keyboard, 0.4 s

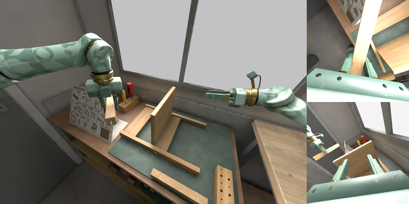R 262 251 405, -82 22 53, 57 24 79, 56. L -173 268 320, -3 100 -4, 94 4 35, 32. Base. Head 3 36. Camera 608, 0 59 80, 100 0 0

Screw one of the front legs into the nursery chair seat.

R> a18 r8 s22 i13 q19 j5 L> d45 r3 w15 e24 l3 x32
